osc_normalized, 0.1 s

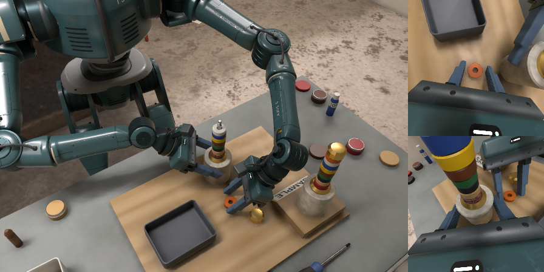R 448 168 70, 34 78 -53, 92 -40 1, 71. L 548 164 31, -18 -54 -82, -95 32 0, 46. Base. Camera 932 -81 784, -60 27 -75, 40 92 0

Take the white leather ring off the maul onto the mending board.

[0.000, 0.000, 0.000, 0.000, 0.000, 0.000, -0.12, -0.001, 0.000, 0.036, 0.000, 0.000, 0.000, 0.16, 0.000, 0.000, 0.000]
